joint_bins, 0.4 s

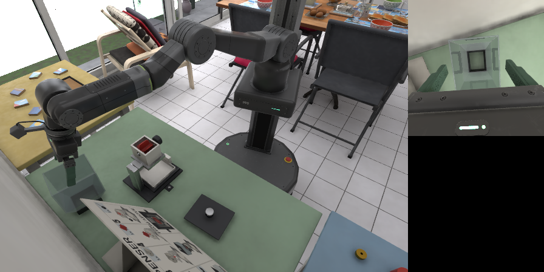R joints 28 79 11 -1 71 2, 772 -460 180, 27 -16 -95, -50 -87 0, 110. Torso joints 456. Camera 1022 73 724, -66 -27 -70, -36 93 -1

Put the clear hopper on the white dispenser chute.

128 134 135 128 115 128 254 128
